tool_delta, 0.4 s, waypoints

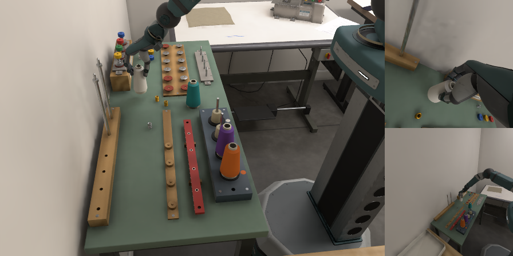R -185 566 924, 0 100 0, -97 0 25, 31, tips 15 26 126, 23 72 125, 3 73 124. Base. Camera 1513, 0 67 74, 100 0 0

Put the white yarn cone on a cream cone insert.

R542368441501501493485t500509499i499495499m501496499 B500500500
